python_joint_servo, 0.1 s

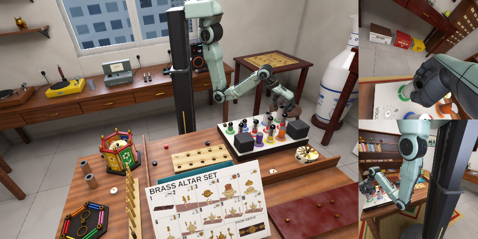R joints 33 6 128 10 -99 -10, 499 -197 148, 0 1 -100, 95 -31 -1, 34, tips 19 29 148, 31 82 149, 8 82 149, -13 51 68. Torso joints 597. Base. Camera 85 -1266 818, -17 81 -56, 99 13 -10
arm.servo_j([0.577, 0.113, 2.236, 0.170, -1.729, -0.173])
arm.gripper.move(0.034)
arm.move_thumb(0.019, 0.029, 0.148)
arm.move_index(0.031, 0.082, 0.149)
arm.move_middle(0.008, 0.082, 0.149)
arm.move_ring(-0.013, 0.051, 0.068)
torso.move(0.597)
base.move(0.000, 0.000, 0.000)

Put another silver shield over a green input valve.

arm.servo_j([0.572, 0.111, 2.230, 0.161, -1.718, -0.176])
arm.gripper.move(0.019)
arm.move_thumb(0.022, 0.060, 0.138)
arm.move_index(0.029, 0.066, 0.145)
arm.move_middle(0.007, 0.069, 0.145)
